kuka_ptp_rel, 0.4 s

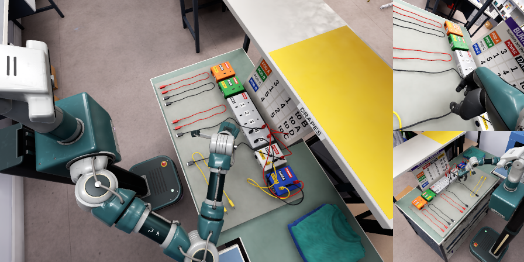R joints 59 51 -60 116 68 -67 11, 500 -80 959, -1 -2 -100, 67 74 -2, 14, tips 15 27 124, 15 67 126, 6 43 75, -10 40 66, -22 39 59. Torso joints 704. Base. Camera 330 -315 1723, 9 37 -92, 93 -36 -5

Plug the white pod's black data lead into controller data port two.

PTP_REL {A1 -4.36, A2 2.17, A3 2.56, A4 -7.25, A5 26.05, A6 -2.03, A7 -23.08}
GRIP(13.3)
